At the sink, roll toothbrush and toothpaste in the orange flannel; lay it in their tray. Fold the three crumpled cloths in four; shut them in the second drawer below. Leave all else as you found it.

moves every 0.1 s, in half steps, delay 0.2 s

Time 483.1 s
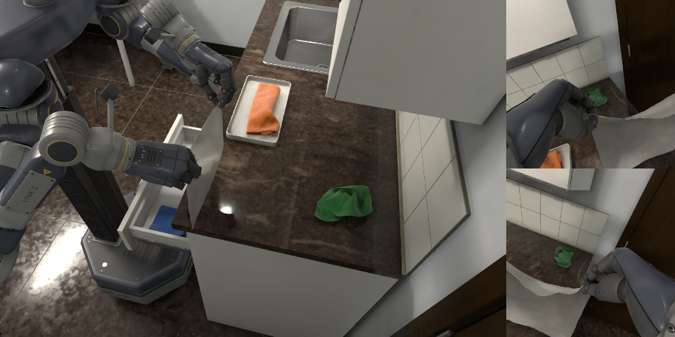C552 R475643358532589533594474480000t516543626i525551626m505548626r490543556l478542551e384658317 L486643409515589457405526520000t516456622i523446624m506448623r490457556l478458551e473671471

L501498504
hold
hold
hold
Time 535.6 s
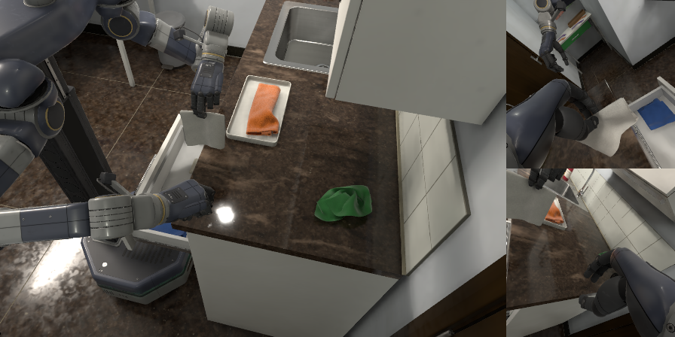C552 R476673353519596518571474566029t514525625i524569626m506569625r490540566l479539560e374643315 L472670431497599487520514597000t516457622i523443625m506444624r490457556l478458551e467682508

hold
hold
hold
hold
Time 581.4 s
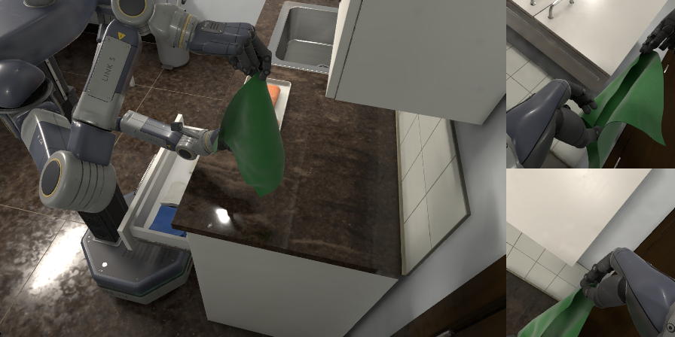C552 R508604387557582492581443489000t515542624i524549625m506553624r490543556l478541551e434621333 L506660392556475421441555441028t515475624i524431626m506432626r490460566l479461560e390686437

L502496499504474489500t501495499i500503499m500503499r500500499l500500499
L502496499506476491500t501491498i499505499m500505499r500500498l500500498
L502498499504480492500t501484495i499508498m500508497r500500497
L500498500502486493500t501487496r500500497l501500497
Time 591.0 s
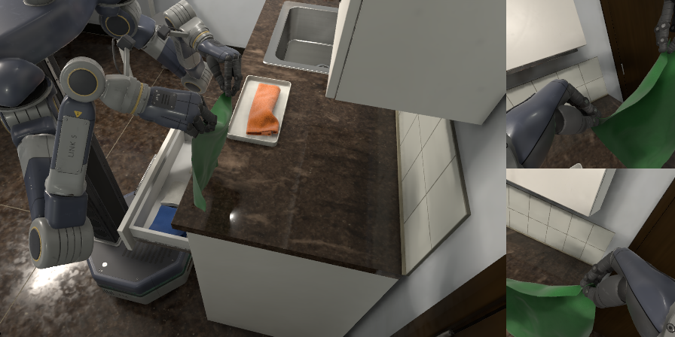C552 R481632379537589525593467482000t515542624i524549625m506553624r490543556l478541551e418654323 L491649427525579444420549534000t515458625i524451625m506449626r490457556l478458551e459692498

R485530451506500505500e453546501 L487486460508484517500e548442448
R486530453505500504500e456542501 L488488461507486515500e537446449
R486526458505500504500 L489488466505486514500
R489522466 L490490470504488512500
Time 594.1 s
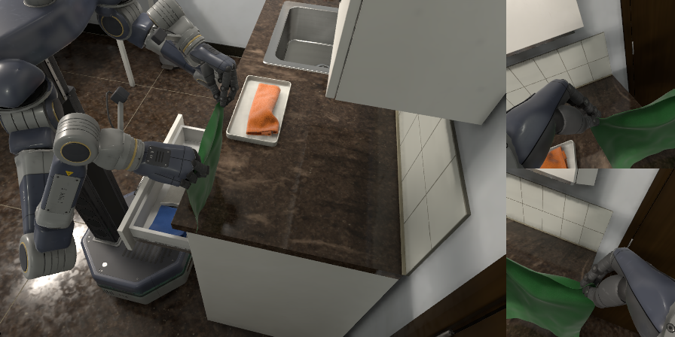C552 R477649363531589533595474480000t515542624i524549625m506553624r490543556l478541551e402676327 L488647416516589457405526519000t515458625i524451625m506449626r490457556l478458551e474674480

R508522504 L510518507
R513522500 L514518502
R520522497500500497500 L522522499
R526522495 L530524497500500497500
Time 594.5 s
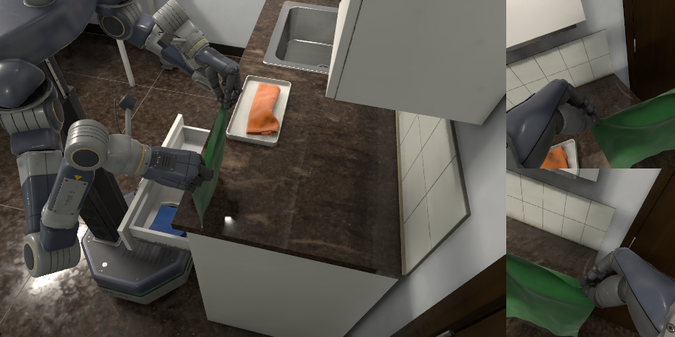C552 R479655364531589533594474480000t515542624i524549625m506553624r490543556l478541551e401680329 L491651417516589457405526519000t515458625i524451625m506449626r490457556l478458551e471678484

R534524495499500496500 L535526496499500496500
R536524495e501512512 L538526496e485520524
R534526495 L539528495498500497500
R534526495498500497500 L536528495499500496500
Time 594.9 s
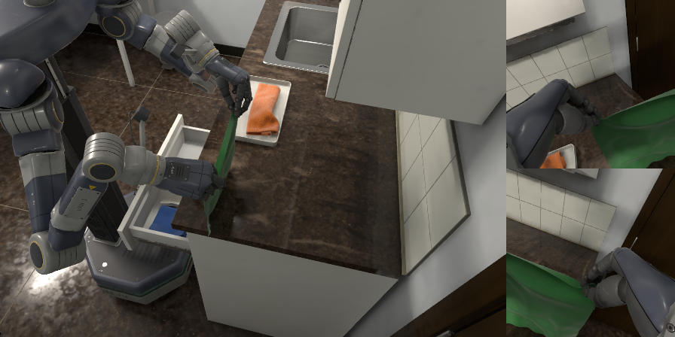C552 R486660362533588533594472480000t515542624i524549625m506553624r490543556l478541551e401685333 L498657416517589457406528519000t515458625i524451625m506449626r490457556l478458551e468683487

R532528496499500496500 L534530495
R531528494499500496500 L534530495499500498500
R531530494 L534530495498500497500
R532532496499500496500 L534532495499500496500
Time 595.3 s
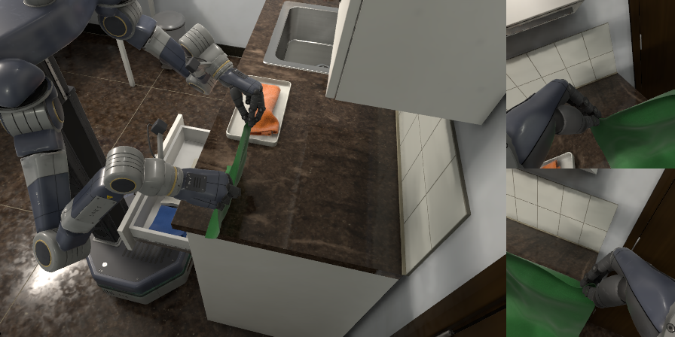C552 R494666361535588533593470480000t515542624i524549625m506553624r490543556l478541551e401688336 L506664414519588457406529520000t515458625i524451625m506449626r490457556l478458551e465687491

R532532496 L534534495499500496500
R531532494499502496500 L534534495499500496500
R529532495 L532534496499500496500
R529530495499500496500 L532532496498500494500
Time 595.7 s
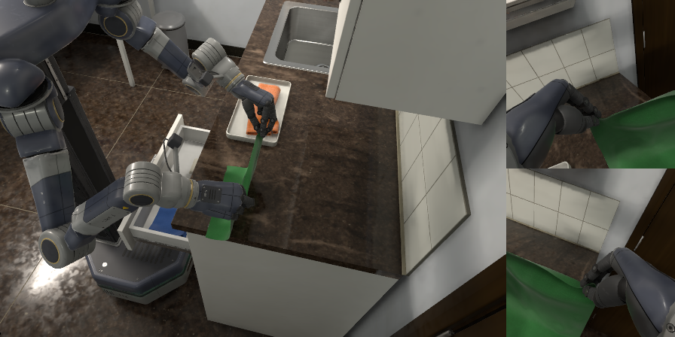C552 R502674359537587533593468480000t515542624i524549625m506553624r490543556l478541551e402691339 L515671413521587456407532520000t515458625i524451625m506449626r490457556l478458551e461691492

R529530495498500494500e500508507 L532532496
R531532494498500494500 L532534496498498494500
R531534494498500494500 L534536495497498492500e489508508
R531534494498500494500 L531536494498500494500
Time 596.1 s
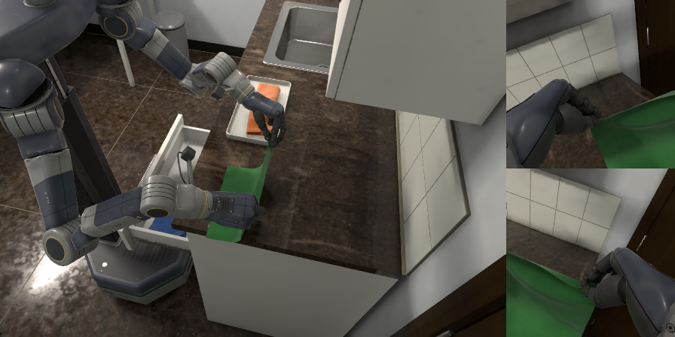C552 R509681358540586532592465481000t515542624i524549625m506553624r490543556l478541551e402693342 L523679411524586455408535519000t515458625i524451625m506449626r490457556l478458551e458694494

R529532495498500491500 L530534497498500494500
R525530496498502491500 L528530497498500494500
R519524498 L520524497498500494500
R514514499499500496500 L513516497499500496500
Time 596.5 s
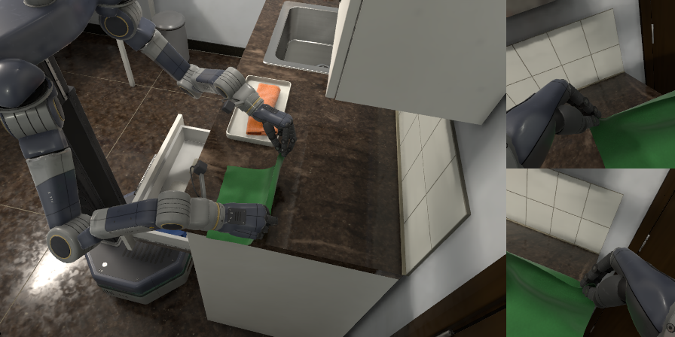C552 R516689356544584531590460481000t515542624i524549625m506553624r490543556l478541551e403695345 L530687410528585454410539518000t515458626i524451625m506449626r490457556l478458551e456695495

R507506500 L506508501500500497500
hold
hold
hold
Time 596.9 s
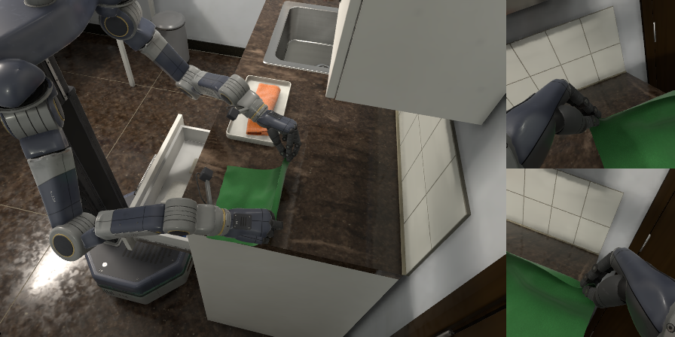C552 R519692355546583531589458481000t515542624i524549625m506553624r490543556l478541551e403697346 L533690409530584454411542519000t515458626i524451625m506449626r490457556l478458551e455696495

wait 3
R490498503499500498500 L490498503499500498500
R484500505499500496500 L478500504498500494500
R476502505498500494500 L468502507498500491500
R472502506498500491500 L460502508498500491500
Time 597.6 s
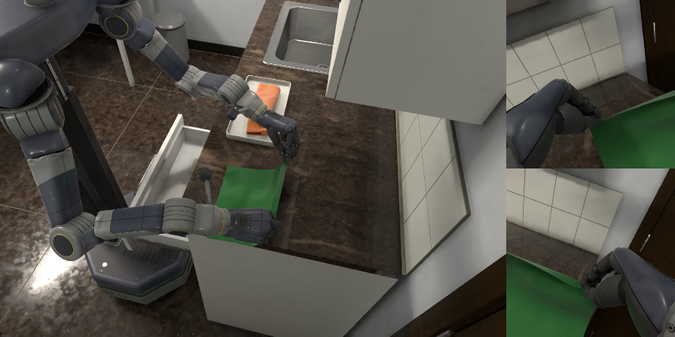C552 R519692355547583530588457481000t515542624i524549625m506553624r490543556l478541551e402697347 L532690409530583454411542518000t515458626i524451625m506449626r490457556l478458551e454697495

R469504506498500491500 L459502509498500491500
R469504506498500491500 L460506508497500492500
R466508505498500491500 L460510508498500494500
R465512507498500494500 L459514506500500493500
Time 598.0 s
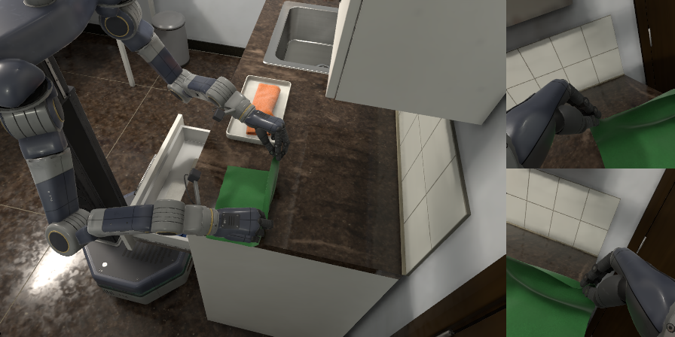C552 R514693356551581529586453481000t515542624i524549625m506553624r490543556l478541551e396702352 L526690410535581453414548518000t515458626i524451625m506449626r490457556l478458551e446702496

R463516508498498494500 L459518506498500491500
R462520506500498493500 L460522508498500491500
R464522505498500491500e468518554 L460524508500500493500
R465522507498500494500 L462524506498500494500
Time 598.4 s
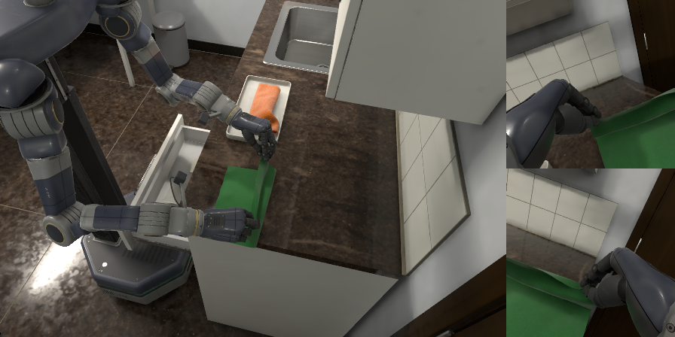C552 R506695357556578528583447482000t515542624i524549625m506553624r490543556l478541551e389707362 L516694411540578452417554517000t515458626i524451625m506449626r490457556l478458551e434707497

R468520507499500496500 L465522507498500494500
R472520506499500496500 L468522507498500494500
R474520505499500496500 L468524507499500496500
R474518505499500496500 L469522506499500496500
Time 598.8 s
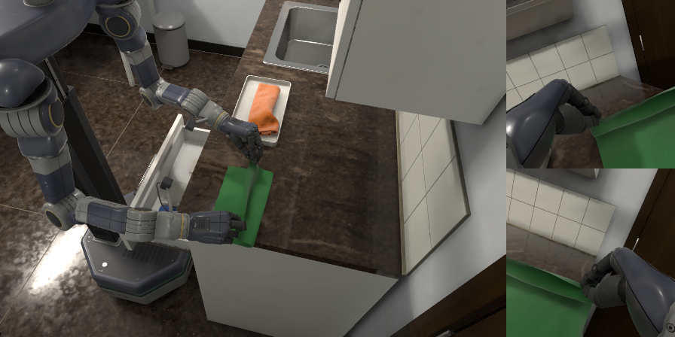C552 R499700358560575528580442483000t515542624i524549625m506553624r490543556l478541551e383710375 L508699413544575451420558516000t515458626i524451625m506450626r490457556l478458551e419711496

R475518507499500496500 L472520506499500496500
R476516505499500496500 L473518508499500496500
R475514504498500497500 L473516508499500496500
R475510507499498496500 L472514506499500496500
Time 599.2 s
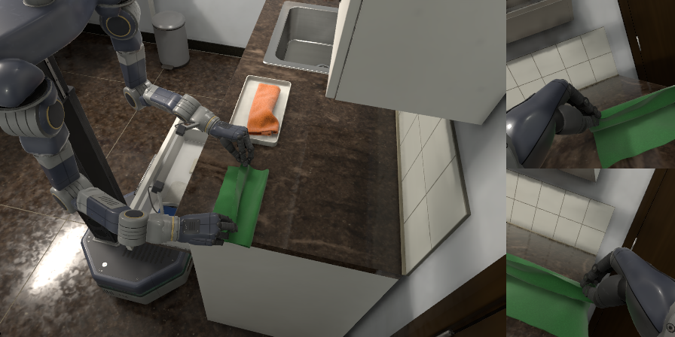C552 R494704359563573527578440483000t515542624i524549625m506553624r490543556l478541551e382712389 L503703414547573450422561516000t515458626i524451625m506450626r490457556l478458551e405712495

R476510505499500496500 L474510505499500496500
R478508504499500496500 L474508505499500496500
R481506505499500496500 L478508504499500496500e459490489
R485504504 L485506504499500496500
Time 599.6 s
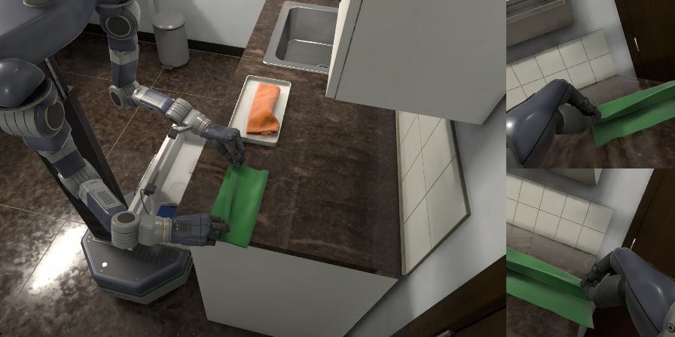C552 R489707360566571526575436483000t515542624i524549625m506553624r490543556l478541551e384711401 L496707415549571450424564516000t515458626i524451625m506450626r490457556l478458551e394710493

R491502502499500498500
L497500500
hold
hold
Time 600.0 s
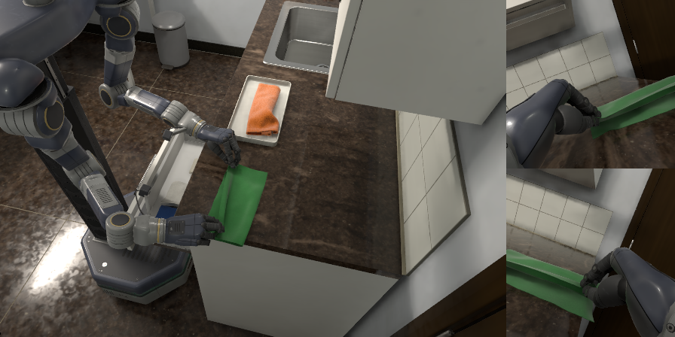C552 R486708361567569526574434484000t515542624i524549625m506553624r490543556l478541551e385710406 L493708416551569450426566515000t515458626i524451625m506450626r490457556l478458551e387709491

hold
R492500503 L494498502
R488500504 L492500503
R484500505 L491502504499500498500
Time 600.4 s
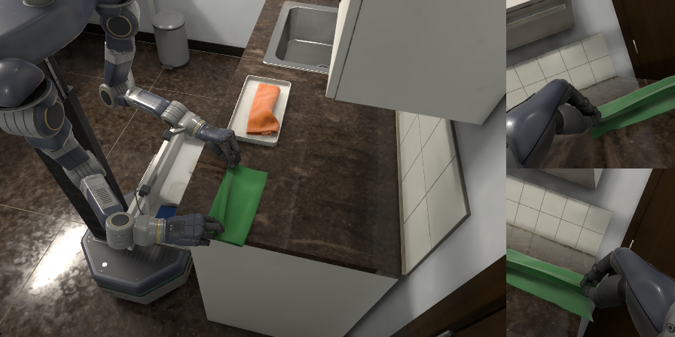C552 R486708361567569526574434484000t515542624i524549625m506553624r490543556l478541551e385710406 L493708415551570450426566515000t515458626i524451625m506450626r490457556l478458551e387709491

R479502506500500497500 L490502503
R476502505e513490530 L488502504500500497500
R476500505 L488502504
R482500506 L491502502
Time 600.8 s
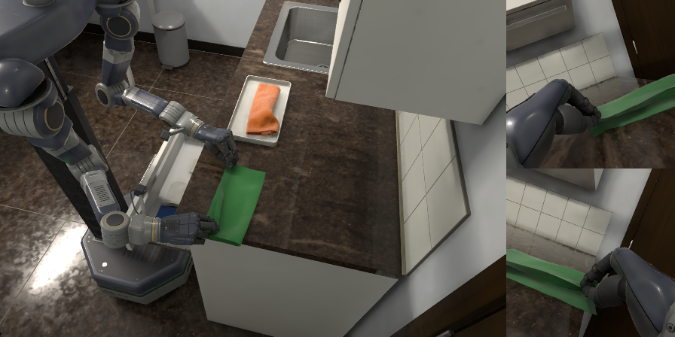C552 R482709362568569526573434484000t514542624i524549625m506553624r490543556l478541551e386708411 L492709416552569449427566515000t515458626i524451625m506450626r490457556l478458551e385708491

R486500505 L494502502
R491498502499498498500
L497500502
R498500501500500500500
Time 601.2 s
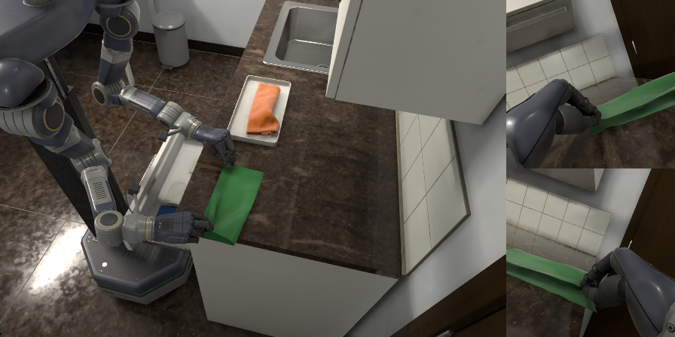C552 R478709363568569526573433484000t514542624i524549625m506553624r490543556l478541551e388707416 L490709416552569450427567515000t515458626i524451625m506450626r490457556l478458551e382707491

L498498501499500498500
R498498501
hold
hold
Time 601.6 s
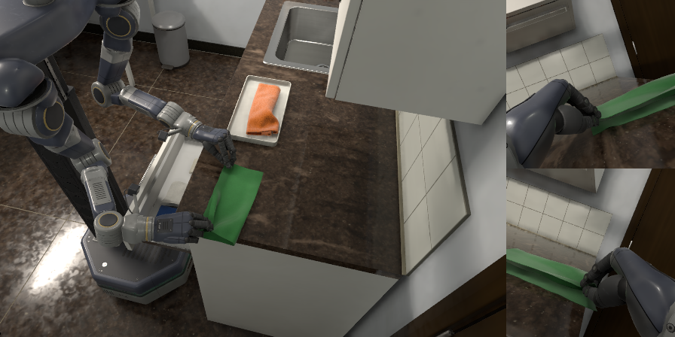C552 R478709363568568526573433484000t514542624i524549625m506553624r490543556l478541551e388707416 L490709417553568449427567515000t515458626i524451625m506450626r490457556l478458551e382706491

hold
hold
R499500498
hold
R497498500
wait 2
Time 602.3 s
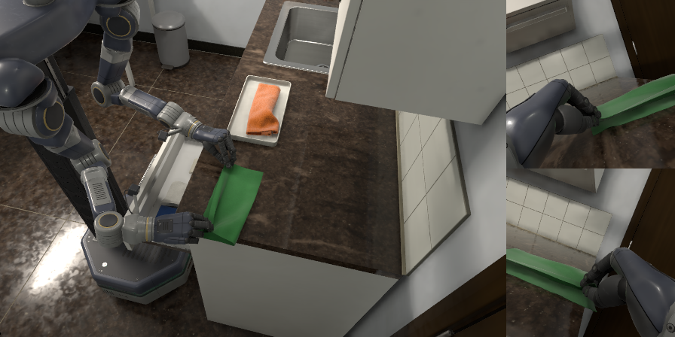C552 R478709362568568526573433484000t514542624i524549625m506553624r490543556l478541551e388707415 L490709416553568449427567515000t515458626i524451625m506450626r490457556l478458551e382706491

hold
R496498501t502513495i498493498m500495498 L494498502t502481493i497508497m499508496r500500501
R492496503t501506498i499500499m500499499r500499502l500499501 L491496502t501489496i498503499m500504498r500501502l501501503
R490494503t501497500i500507500m500503500r500498505l501498506 L490494503t501502498i500492501m500495499r500501505l501502507
R487494503t500495501i500510501m500504501r500498509l501498507 L488494504t500502499i500496500m500497500r500502505l500502505
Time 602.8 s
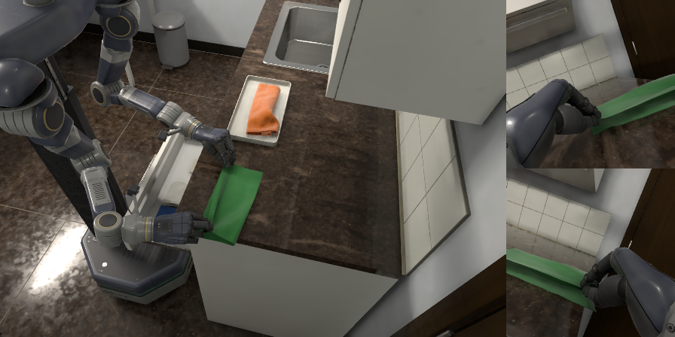C552 R478709362568568526573433484000t515541624i524549625m506553624r490543556l478541551e388707415 L490709417553568449427567515000t515458626i524451625m506450626r490457556l478458551e381706491

R487494503t501491501i500511500m500506501 L488494504t500509499i500487500m500490500
R487494503i500507500l500500504 L488494504t500504499i501490500m500496500r500500502l500500502
R487494503t500494500i500504500m500504500r500500502l500500502 L486494505t500508500i500489498m500493500r500500502
R484492502t500496500i500503500m500503500 L484494505t500503500i500497499m500498500r500500502
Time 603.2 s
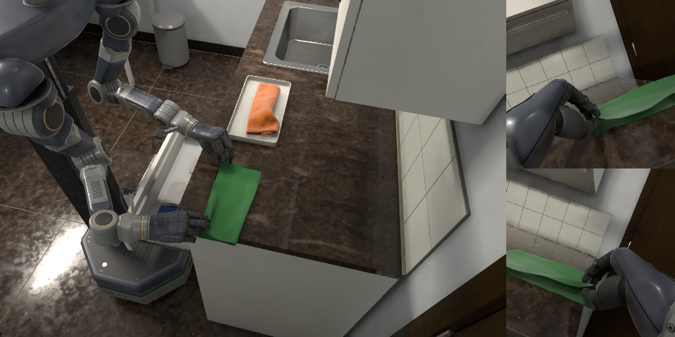C552 R476708363568568526573433484008t515535624i524559625m506559625r490540565l479539558e388706417 L487708417553568449427567515005t515463624i524444627m506443625r490459562l478461557e379705491

R483492501t500497500i500503500m500504500 L484492505t500505500i500497499m500495500r500500502l501500501
R484492502t500497500i500503500m500504500 L486492505t500504500i500497500m500495500r500500502
R486494501t500496500i500503500m500504500 L488494504t500505500i500496500m500495500
R488496501t500497500 L492496503r500501501l500501501
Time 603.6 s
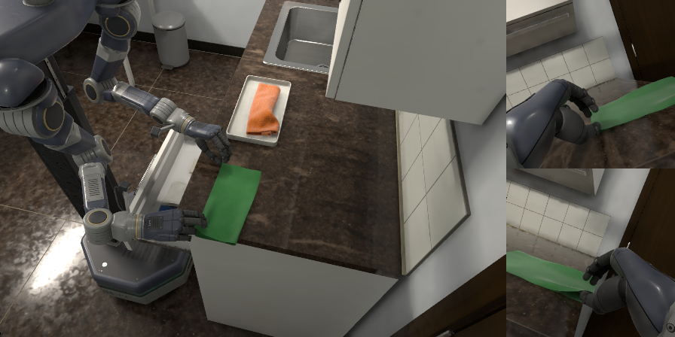C552 R473707363568568526573433484018t515531624i524564625m506563625r490540566l479539560e388706419 L485707418553568449427567515016t515469624i524437625m506438625r490459564l479460559e376704491

Lr500501501
L497498502
hold
hold
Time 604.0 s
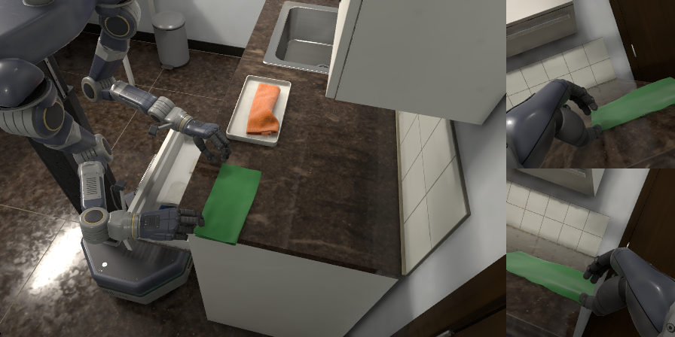C552 R471706363568568526573433484024t515527624i524566625m506567625r490540566l479539560e389705419 L483706419553568449427567515024t515473624i524434625m506434625r490460566l479461560e374703492

hold
hold
L499500498
hold
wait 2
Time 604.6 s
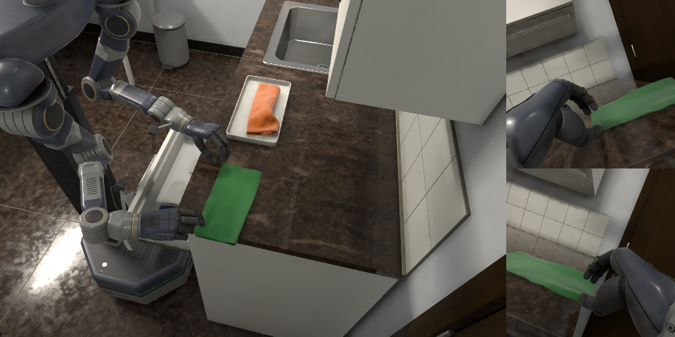C552 R471706363568568526573433484024t515527624i524566625m506567625r490540566l479539560e389705419 L483706419553568449427567515024t515473624i524434625m506434625r490460566l479461560e374703492

R495496494499494498500t500499500i500501500 L499492508504504502500
R492494486496488495500t500498500i500502500m500501500 L500480513505508504500m500499500
R490494480494484495500 L501468517505514504500
R491492474492480493500i500502500m500502500 L501464522508516504500t500501500
R491492472494476492500t500499500 L503458523511518504500
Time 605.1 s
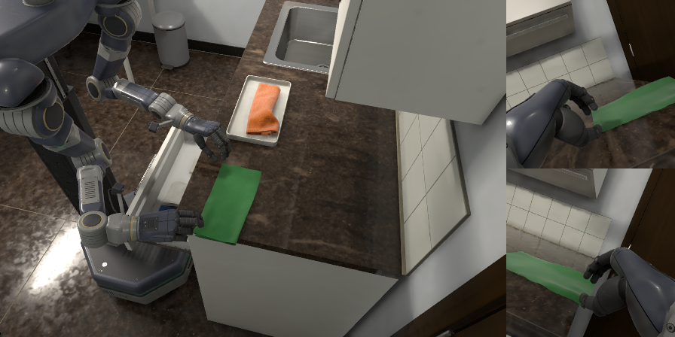C552 R470705361568568528572432489025t515527624i524567625m506567625r490540566l479539560e388707415 L483704420550570449427566518024t515473624i524434625m506434625r490460566l479461560e378705496

R490494470494474492500t500499500m500502500 L504458525512520506500i500499500
R490494470493474490500i500501500m500501500 L504462525512522506500
R492496473493474490500t500498500i500501500m500501500 L505466526512520506500
R496500478494474492500 L506470528512520506500
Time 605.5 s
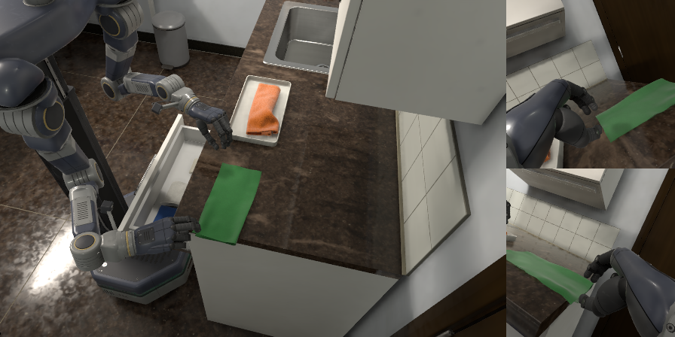C552 R468704356566566536569428505028t515525624i524569625m506569625r490540566l479539560e385711398 L484696425540576448428561533025t515473624i524433625m506433625r490460566l479461560e388708501

R499504478494474492500i500501500m500501500 L509474528514522505500
R505506476496474491500 L513478530515524503500
R509510476497472490500t500499500i500501500m500501500e495484411 L514478532518524504500
R513512477497470490500m500501500e501478409 L518478534518526504500
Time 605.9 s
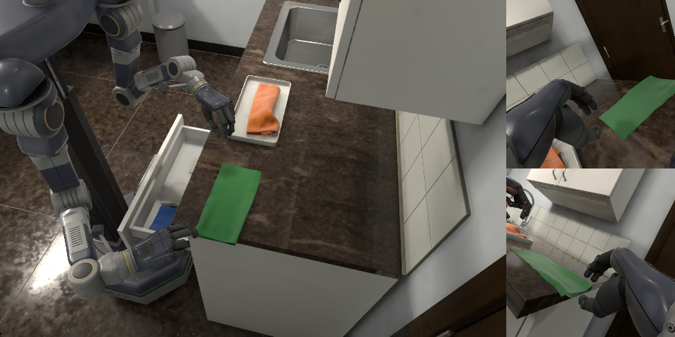C552 R467704350562564546562424522031t515524624i524570625m506570625r490540566l479539560e383711380 L486690431529582450433554550026t515473624i524433625m506433625r490460566l479461560e399711495

R515514476497472492500t500498500i500501500m500501500 L520478535518526504500
R517514479497472492500i500501500m500501500 L522478536521528504500
R517514482497472492500i500502500m500501500 L524480537522528503500
R516512488497474492500i500501500m500501500 L524480537522526503500
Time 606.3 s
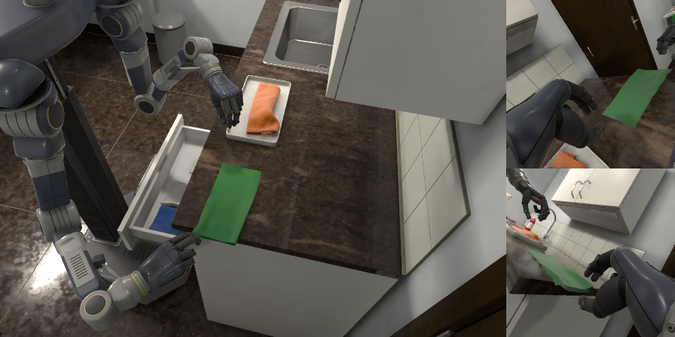C552 R470707345555561558550421536033t515523624i524571625m506571625r490540566l479539560e383706361 L489685438518589457443545569026t515473624i524433625m506433625r490460566l479461560e420711488

R514510492498474494500 L524482535522526503500
R513508497499474496500 L523482533520526503500
R514506505500476497500 L523484533518526501500e569462525
R516506511500476497500 L520486530518524501500e559462538
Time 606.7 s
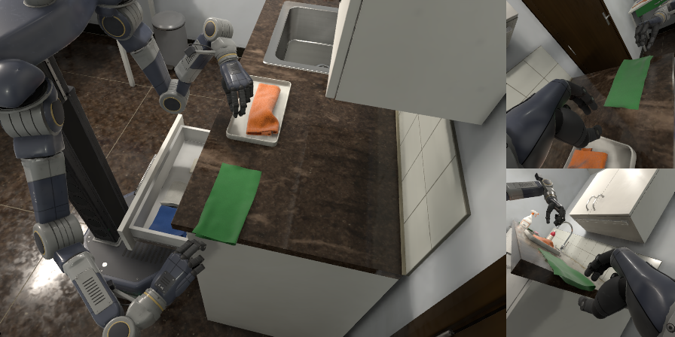C552 R474710342545559567536419546035t514522624i524572625m506572625r490540566l479539560e391699347 L495681446509595470459531586026t515474624i524433625m506433625r490460566l479461560e441705487

R517506515499476498500 L519486528517520502500e551462544
R515504519499478498500 L518488524514518502500e542466546
R513504520500480497500 L517492522513516500500e532468546
R511502517500484497500 L512494519510512500500e524474537
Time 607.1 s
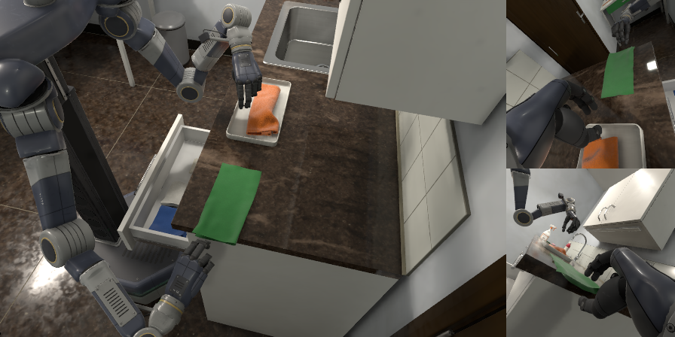C552 R477712344532558575525418552035t514522624i524572625m506572625r490540566l479539560e402691340 L500678453503598483475517595026t515474624i524433625m506433625r490460566l479461560e455696494

R507502512499490498500e526480491 L508496514507510500500e518480527
Le510490513
R500498503
R498498501500500500500 L498498501
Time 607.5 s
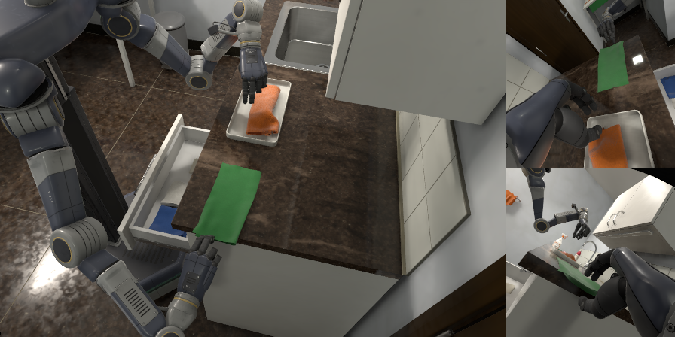C552 R480713347524557579517418554035t514522624i524572625m506572625r490540566l479539560e410686338 L503677457501600491485509598026t515474624i524433625m506433625r490460566l479461560e461690502

hold
hold
hold
hold
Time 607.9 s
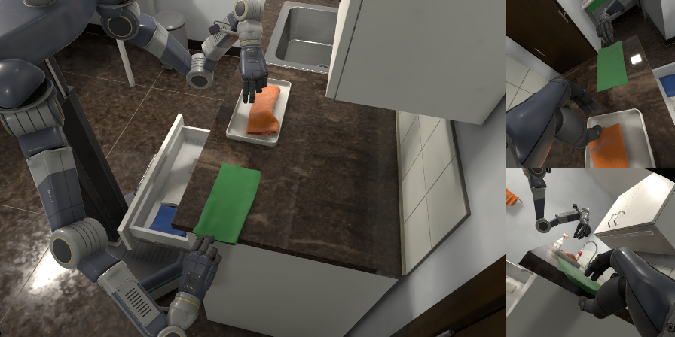C552 R480713347524557579517418555035t514522624i524572625m506572625r490540566l479539560e411686337 L503677457501600491486509599026t515474624i524433625m506433625r490460566l479461560e461690503

R498496504
hold
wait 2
R500500510
R502502516
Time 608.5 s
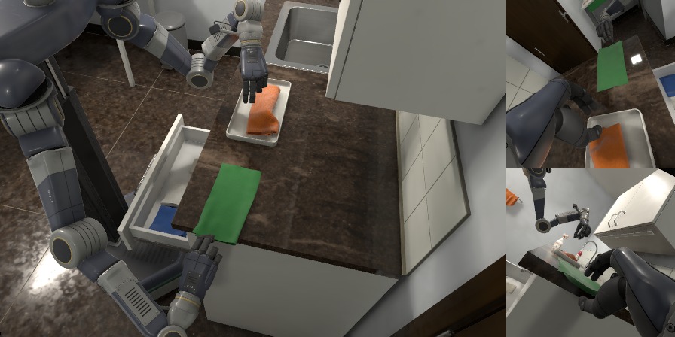C552 R480712347524557579517418555035t514522624i524572625m506572625r490540566l479539560e410686338 L503677457501600491486509599026t515474624i524433625m506433625r490460566l479461560e461690502

R506504521
R507504525
R508504527
R505502526
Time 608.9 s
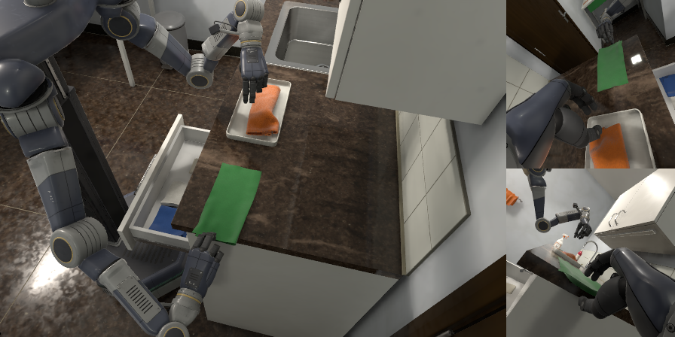C552 R481713350524557579517418555035t514522624i524572625m506572625r490540566l479539560e410688339 L503677457501600491486509599026t515473624i524433625m506433625r490460566l479461560e461690502

R505500526
R504500525
R503498523
R503498523
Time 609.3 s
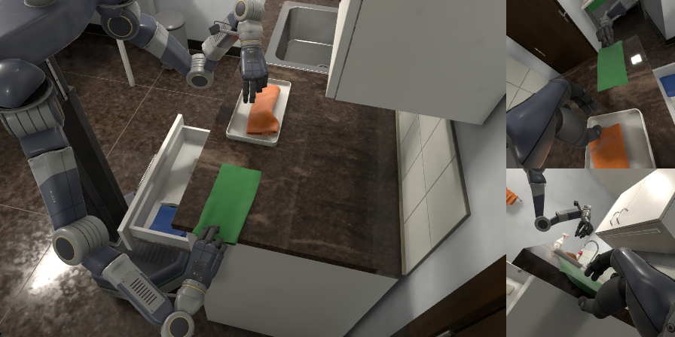C552 R482714355524557579517418555035t514522624i524572625m506572625r490540566l479539560e409691341 L503677457501600491486509599026t515473624i524433625m506433625r490460566l479461560e461690502

R502498519
R500498513t501501500
R498496507t501505500i499498500m500497500r500500499l500500499
R497492502t500501500i500498500m500498500r501500500l501500500
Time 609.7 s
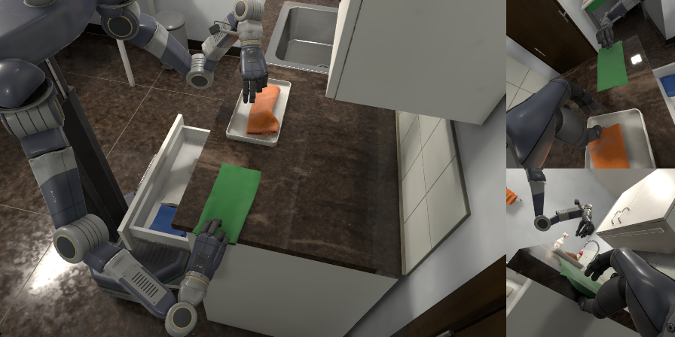C552 R484714360523557578517418555035t514522624i524572625m506572625r490540566l479539560e408693344 L503677457501600491486509599026t515474624i524433625m506433625r490460566l479461560e461690502

R498488501t500504499i500498499m500498499r500500499l500500499
R498486501t500501500i500501500m500499500r500500501l501500500
R498484501t500500501i500500501
R497484500t500498501i500498501m500498501l500500501e498494491
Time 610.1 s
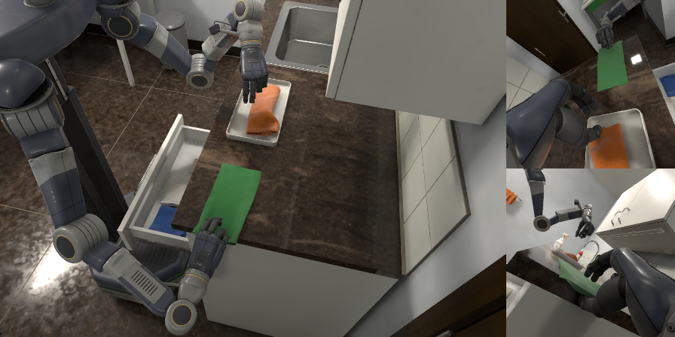C552 R484713361524557578517418555031t515524624i524570625m506570625r490540566l479539559e407693344 L503677457501600491486509599026t515473624i524433625m506433625r490460566l479461560e461690502

R497484500t500504500i500498500m500498500r500500499l499500500
R497486500t501510498i500496499m500495499r500500497l500500498
R498488501t501511498i500496499m500495499
R498488501t499500500i500498500m500499500r500500501l501500501
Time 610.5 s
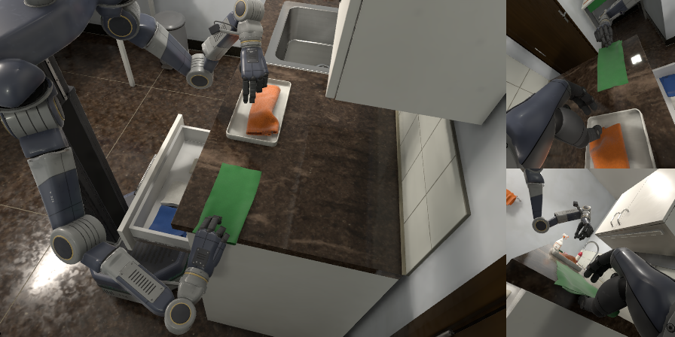C552 R483710360524557578517418555030t515524625i524569626m506568625r490540566l479539560e406693343 L503677457501600491486509599026t515474624i524433625m506433625r490460566l479461560e461690502

Rt499496501
hold
hold
hold
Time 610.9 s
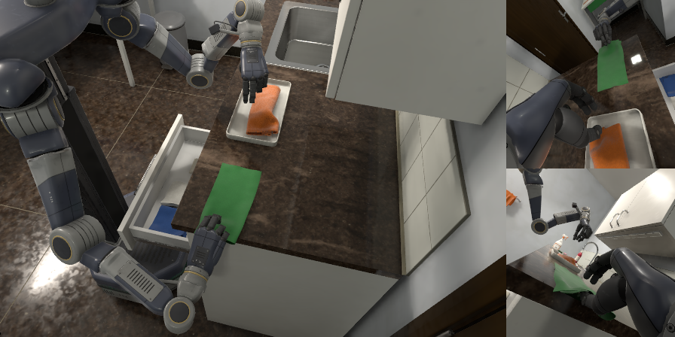C552 R483708360524557579517418555020t515531624i524566625m506565625r490540565l479539559e406693343 L503677457501600491486509599026t515474624i524433625m506433625r490460566l479461560e461690502

hold
Rt501503500i500499500m500499500
Rt501509498i500497499m500497499r500500498l500500498
R497500500t500501500i499500500m499500500r499500500l500500499
Rt500505499i500498500m500498500r500500499
R497500500t500500501m500498501r500500501l500500501
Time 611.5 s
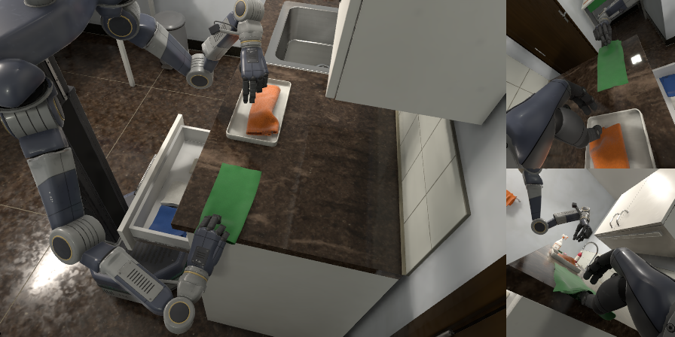C552 R483708360524557579517418555017t515532624i524565625m506564625r490540565l479539559e406693343 L503677457501600491486509599026t515474624i524433625m506433625r490460566l479461560e461690502

Rt500502500i500496500m500496500
R498502501t500502500i500496500m500495500
R497502500t500502500i500496500
R497502500t500503500i500496500m500496500
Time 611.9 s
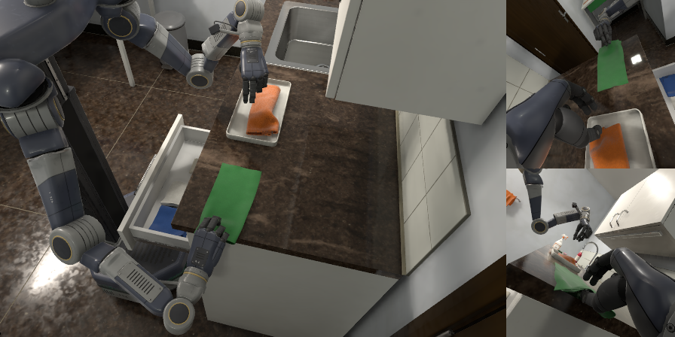C552 R483708360524557579517418555014t515533624i523562625m506562625r490540566l479539560e406693343 L503677457501600491486509599026t515474624i524433625m506433625r490460566l479461560e461690502

R497502500t500501500i500498500m500499500
R497502500t500504499i500498499m500498499r500500499l500500499
R497502500t500502500i500497500m500497500r500500501l501500500
Rt500503500i500497500m500496500r500500501
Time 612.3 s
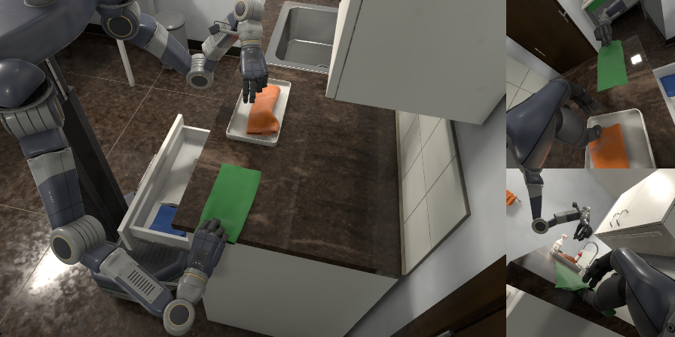C552 R483709360524557579517418555007t515536624i523558625m506558625r490540566l479539560e406693343 L503677457501600491486509599026t515474624i524433625m506433625r490460566l479461560e461690502

Ri500497501m500496501
Rt500503500i500496500m500496500
Rt500503500i500495500m500495500r500500499
Ri500494500m500494500
